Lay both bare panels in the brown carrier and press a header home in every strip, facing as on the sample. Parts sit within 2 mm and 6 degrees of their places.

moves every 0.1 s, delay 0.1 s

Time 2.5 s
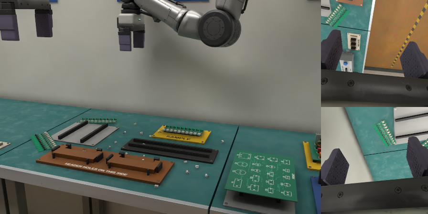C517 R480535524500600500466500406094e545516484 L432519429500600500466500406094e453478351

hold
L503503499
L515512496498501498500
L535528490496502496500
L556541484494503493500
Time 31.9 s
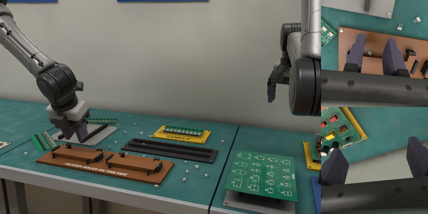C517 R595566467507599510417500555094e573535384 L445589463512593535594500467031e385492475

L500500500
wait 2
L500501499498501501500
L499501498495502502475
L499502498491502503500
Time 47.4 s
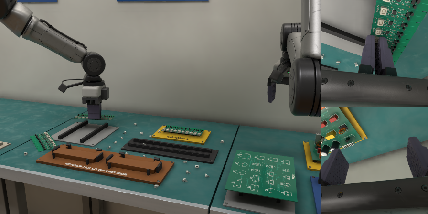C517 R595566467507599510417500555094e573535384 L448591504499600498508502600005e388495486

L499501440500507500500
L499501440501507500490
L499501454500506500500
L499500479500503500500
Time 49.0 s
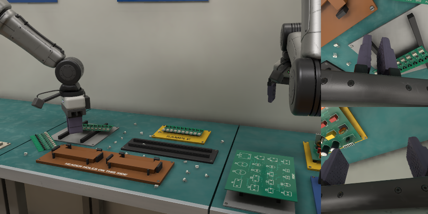C517 R595566467507599510417500555094e573535384 L438591477502600498448502585013e382486471

L480500502500453499500
L480500502500453499500
L480501503501453499500
L480501503501453500500
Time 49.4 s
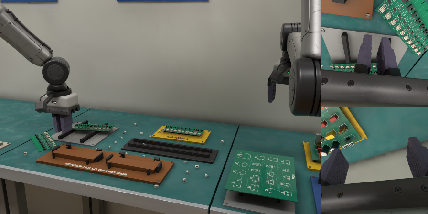C517 R595566467507599510417500555094e573535384 L430591478504600500405503531013e379481466

L480502502501453500500
L482504502501457500500
L485508502501463500500
L490511502501475500500
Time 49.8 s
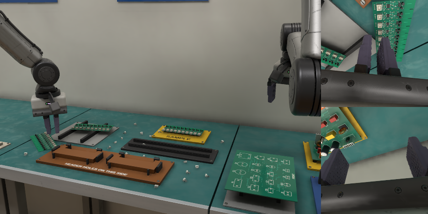C517 R595566467507599510417500555094e573535384 L421592479502600504406504465013e379480454

L494512500500486500500
L498509500500494500500
L500506501
L500504500
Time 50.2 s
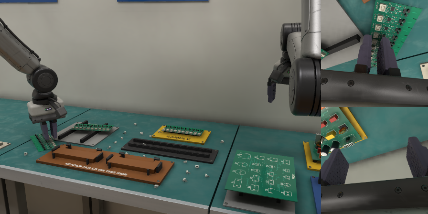C517 R595566467507599510417500555094e573535384 L419596480502600504415504447013e382484447

hold
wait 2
L500501501
L500503501
L500503501
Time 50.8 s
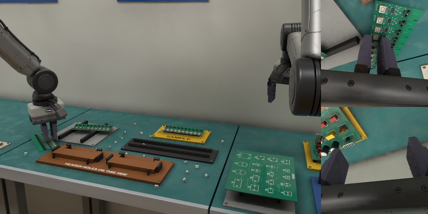C517 R595566467507599510417500555094e572535384 L419598480502600505415504448013e382485446

L501503501
hold
L500501500
L499501500500500501496
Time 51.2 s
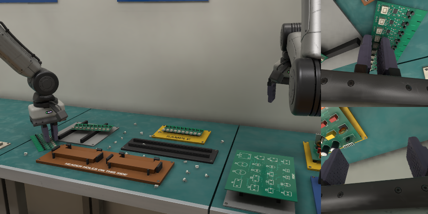C517 R595566467507599510417500555094e572535384 L419599480502600505415504448013e383486447

hold
L500500500500500500496
hold
hold
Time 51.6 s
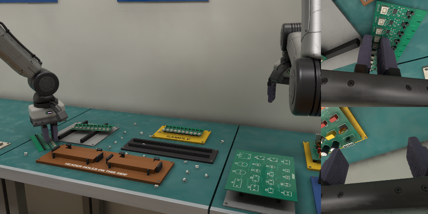C517 R595566467507599510417500555094e572535384 L419599480501600505415503448013e383486446

L500500500500500500497
hold
hold
hold
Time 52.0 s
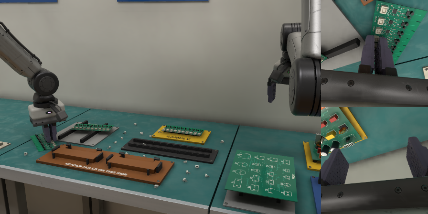C517 R595566467507599510417500555094e573535384 L419599480501600505415503448006e383486446

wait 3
L500497500
L501493499500501500500
L502488498500504500500
L503484496500510500500
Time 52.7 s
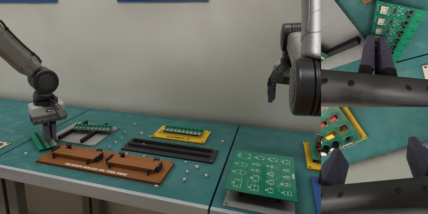C517 R595566467507599510417500555094e573535384 L419598480501600505415503448005e383485446

L506484491499520500500
L510487485499530500500
L513492482499536501500
L514496481499538501500e496495520
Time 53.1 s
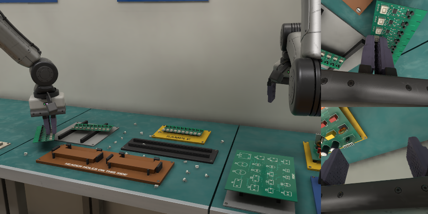C517 R595566467507599510417500555094e572535384 L422591476502600503403503474005e379479451

L515498481500539500500e498499531
L514500482500539500500e499502538
L513500482499538500500e502506530
L513500481499538501500e503508515
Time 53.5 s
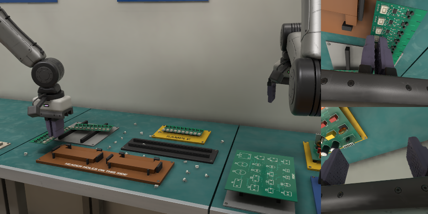C517 R595566467507599510417500555094e572535384 L429590467503600502408502539005e379478463

L513500480500539501500
L514501481500539501500
L514501481499539501500
L514500481500539500500
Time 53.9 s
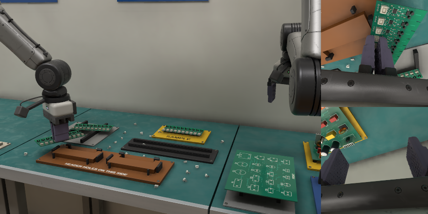C517 R595566467507599510417500555094e572535384 L434590460502600500439501579005e380482467

L514500481500539500500
L513501481500538501500
L513502483500536501500
L512503484500533500500e505512492
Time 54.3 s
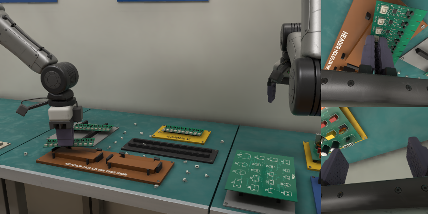C517 R595566467507599510417500555094e572535384 L440591452501600499493501600005e382488466

L509504488500525500500
L505505492500516500500
L502505497500508500500
L500505499
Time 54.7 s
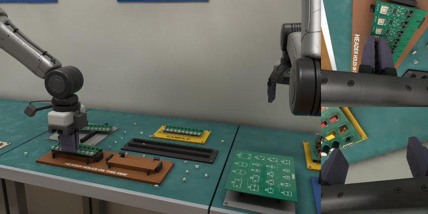C517 R595566467507599510417500555094e572535384 L444593446500600499532501595005e384492463

L500503500
hold
hold
hold
hold
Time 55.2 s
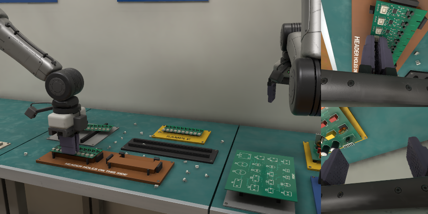C517 R595566467507599510417500555094e573535384 L444594446500600499533501594005e385493463

L500500500501500500500
L500501501
hold
L501502500
L501503500
